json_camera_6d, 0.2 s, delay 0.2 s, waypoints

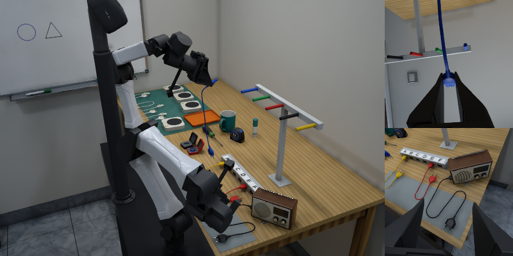R 114 201 1153, 43 19 88, 71 53 -46, 75. L 63 -168 1419, 88 25 41, -26 -47 84, 18. Camera 1729, -3 -88 -47
{"right": {"position": [0.114, 0.201, 1.153], "rotation": [0.553, -0.829, -0.089, 0.713, 0.525, -0.465], "gripper": 0.075}, "left": {"position": [0.063, -0.168, 1.419], "rotation": [-0.402, 0.845, 0.352, -0.259, -0.474, 0.842], "gripper": 0.018}}

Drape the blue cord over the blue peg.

{"right": {"position": [0.114, 0.201, 1.153], "rotation": [0.553, -0.829, -0.089, 0.713, 0.525, -0.465], "gripper": 0.075}, "left": {"position": [0.065, -0.169, 1.418], "rotation": [-0.401, 0.848, 0.346, -0.260, -0.468, 0.844], "gripper": 0.008}}
